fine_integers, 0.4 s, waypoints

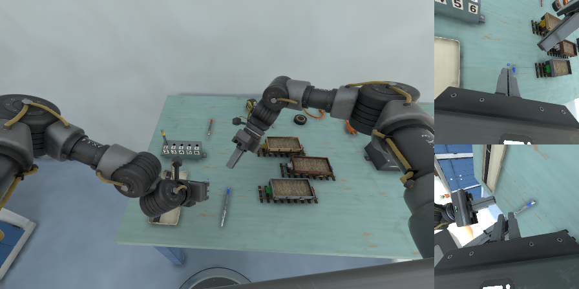R 478 -95 953, -46 58 -67, 41 -53 -74, 9. L 430 -2 919, 49 -50 -71, -40 -86 32, 1. Base. Head -6 50. Camera 127 -9 1484, 64 -7 -76, -11 -99 0
47799,-9541,95255,-21994,-7588,3445,872,42954,-193,91912,25247,-3989,8432,67,0,0,0,-1094,8701

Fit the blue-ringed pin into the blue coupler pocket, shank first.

47806,-9515,95259,-21994,-7593,3449,936,43955,-2858,92593,23197,-7419,10661,0,-3,0,0,-1084,8698
